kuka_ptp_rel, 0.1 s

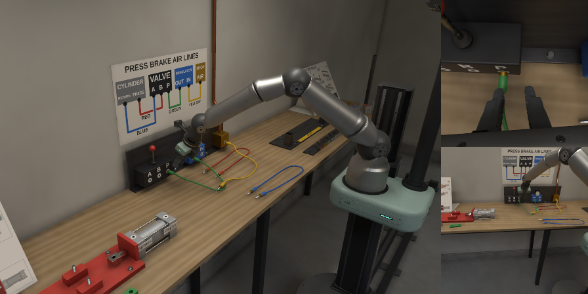R joints 47 48 -14 77 -8 29 35, 409 -623 940, 7 -50 -86, -99 -13 0, 25. Torso joints 526. Camera 1304 294 1598, -71 -56 -42, -62 78 2

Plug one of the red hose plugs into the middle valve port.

PTP_REL {A1 5.46, A2 -2.16, A3 5.28, A4 3.48, A5 -0.16, A6 -2.68, A7 -8.10}
